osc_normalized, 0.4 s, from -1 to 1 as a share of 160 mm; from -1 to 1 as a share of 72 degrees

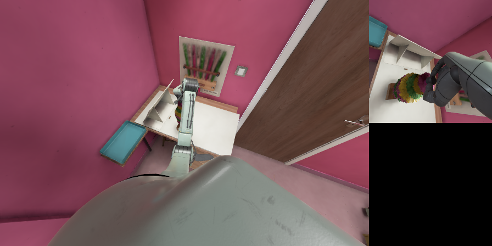R 495 -507 376, -5 -21 -98, 97 -23 0, 11, tips 22 34 128, 24 75 130, 8 53 81, -14 50 71. Base. Head -49 55. Camera 77 -56 997, 38 -43 -82, -75 -66 0

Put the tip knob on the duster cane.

[0.001, -0.211, 0.021, -0.005, 0.003, 0.029, 1.00, 0.001, 0.016, -0.002, 0.002, -0.014, -0.004, 0.000, 0.006, -0.019, 0.000, 0.006, -0.019, 0.000, 0.000, 0.000, 0.000, 0.000]
